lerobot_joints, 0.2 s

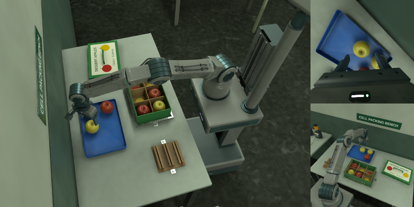R joints -16 61 -27 52 24 71 125, 743 62 111, 0 0 -100, 76 -65 0, 78. Torso joints 535. Base. Camera 552 748 1205, -12 -54 -83, -98 20 0
{"j1.pos": -16.1, "j2.pos": 61.5, "j3.pos": -26.5, "j4.pos": 52.3, "j5.pos": 24.5, "j6.pos": 70.5, "j7.pos": 124.9, "grip.pos": 71, "t1.pos": 534.6, "forward.pos": 0.0, "left.pos": 0.0, "turn_left.pos": 0.0}

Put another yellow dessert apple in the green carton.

{"j1.pos": -16.2, "j2.pos": 62.5, "j3.pos": -26.2, "j4.pos": 52.8, "j5.pos": 24.7, "j6.pos": 69.0, "j7.pos": 124.8, "grip.pos": 71, "t1.pos": 534.6, "forward.pos": -0.2, "left.pos": 0.0, "turn_left.pos": 0.0}
